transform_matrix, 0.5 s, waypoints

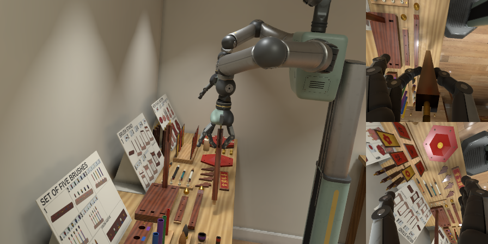R 484 -260 361, 17 1 -99, -93 34 -16, 126, tips 0 -75 145, 23 74 147, 0 74 147, -23 74 147. L 408 279 292, 0 0 -100, -100 0 0, 17, tips 0 19 145, 23 -77 145, 0 -15 147, -23 -78 145. Base. Camera 366 1711 743, 13 -96 -25, -98 -16 9
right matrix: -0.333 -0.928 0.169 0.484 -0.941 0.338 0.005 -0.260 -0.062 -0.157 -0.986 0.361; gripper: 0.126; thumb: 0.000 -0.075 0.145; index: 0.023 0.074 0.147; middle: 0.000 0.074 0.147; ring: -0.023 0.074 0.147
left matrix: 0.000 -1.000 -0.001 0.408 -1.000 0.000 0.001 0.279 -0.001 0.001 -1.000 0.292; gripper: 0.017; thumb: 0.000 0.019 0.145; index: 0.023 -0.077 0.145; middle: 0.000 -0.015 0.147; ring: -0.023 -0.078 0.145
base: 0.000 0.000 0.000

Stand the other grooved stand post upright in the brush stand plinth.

right matrix: -0.340 -0.925 0.169 0.484 -0.938 0.345 0.004 -0.261 -0.062 -0.158 -0.986 0.361
left matrix: -0.446 -0.895 -0.002 0.442 -0.895 0.446 0.004 0.298 -0.003 0.004 -1.000 0.298; gripper: 0.001; thumb: 0.000 0.000 0.137; index: 0.023 -0.079 0.144; middle: 0.000 0.013 0.133
base: 0.000 0.001 0.000
